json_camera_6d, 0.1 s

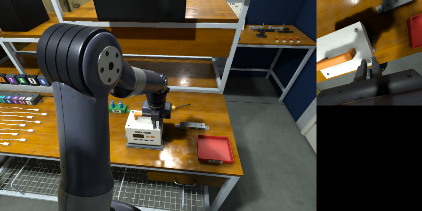R -3 87 732, 2 74 67, 99 9 -14, 16. Base. Camera 710, -3 -73 -68
{"arm": {"position": [-0.003, 0.087, 0.732], "rotation": [0.162, -0.666, 0.729, 0.987, 0.091, -0.135], "gripper": 0.016}, "base": [0.000, 0.000, 0.000]}

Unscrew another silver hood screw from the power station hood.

{"arm": {"position": [-0.004, 0.088, 0.733], "rotation": [0.170, -0.664, 0.728, 0.985, 0.097, -0.142], "gripper": 0.000}, "base": [0.000, 0.000, 0.000]}
